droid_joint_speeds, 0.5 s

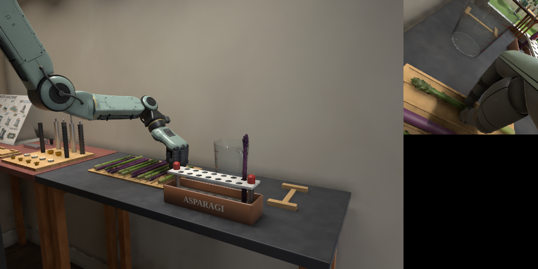R joints 42 20 65 141 84 -89, 391 -460 28, -2 -3 -100, -64 -77 4, 0, tips 19 45 149, 21 70 151, 8 53 85, -13 49 75. Torso joints 771. Base. Camera -639 -500 354, 98 -5 -18, -5 -100 0

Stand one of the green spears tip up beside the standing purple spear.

[0.00, -0.03, 0.19, 0.01, 0.12, -0.10, 1.00, 0.000, 0.000, 0.000, 0.000, 0.000, 0.000, 0.000, 0.003, -0.010, 0.000, 0.004, -0.007, 0.000, 0.000, 0.000, 0.000]
